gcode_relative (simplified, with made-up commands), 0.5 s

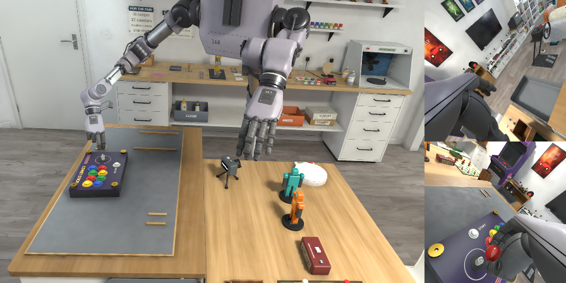R 332 -478 1012, 0 0 -100, 70 72 0, 28, tips 14 25 124, 22 67 126, 5 68 125, -12 42 56, -28 39 51. L 589 255 1362, 0 0 -100, -100 0 0, 96, tips 15 12 123, 26 -105 124, 5 -106 125, -16 -106 122, -40 -102 103. Base. Camera 1241 411 1723, -81 -32 -48, -40 91 7

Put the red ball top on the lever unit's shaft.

T1 G91 G1 X-2.5 Y1.3 Z-19.0 A0.0 B0.0 C0.0 S13.0
